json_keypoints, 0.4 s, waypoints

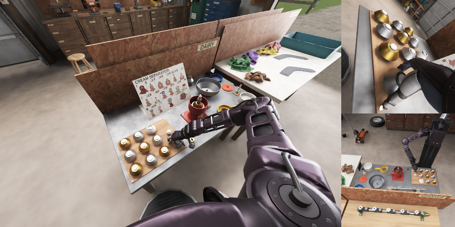R 407 -158 16, -4 -7 -100, 50 86 -8, 81, tips 13 -8 104, 20 87 105, 5 86 105, -8 34 56, -18 33 50. Base. Head -18 50. Camera 124 -26 679, 61 -20 -77, -31 -95 0
{"arm": {"points": [411.7, -149.5, 135.3, 382.1, -201.9, 20.0, 432.0, -115.0, 11.5], "thumb": [12.6, -7.8, 104.1], "index": [19.5, 86.6, 105.1], "middle": [5.4, 86.2, 105.0], "ring": [-8.1, 33.5, 55.7], "little": [-18.2, 33.2, 49.8]}, "base": [0.0, 0.0, 0.000], "head": [-0.313, 0.873]}

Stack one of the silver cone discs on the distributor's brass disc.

{"arm": {"points": [411.7, -149.4, 134.7, 389.3, -189.1, 18.2, 424.3, -128.1, 12.1], "thumb": [12.7, 9.0, 104.7], "index": [19.4, 69.0, 105.5], "middle": [5.4, 69.3, 105.0], "ring": [-8.1, 33.6, 55.8], "little": [-17.9, 33.3, 49.2]}}
